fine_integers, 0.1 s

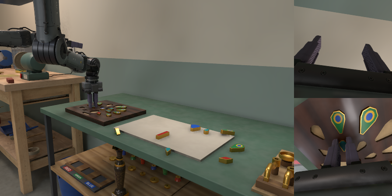R 343 -7 34, 0 1 -100, 97 -26 0, 17. L 413 246 339, 98 -3 -17, 4 100 4, 94. Base. Camera -305 -985 323, 72 66 -21, 68 -74 1
34338,-740,3441,-24824,-19100,-112,1694,41349,24572,33937,617,17425,99,9400,0,0,0

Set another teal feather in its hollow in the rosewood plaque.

34337,-744,3342,-24820,-19097,-123,3071,41354,24587,33953,621,17424,103,9400,8,-1,-2
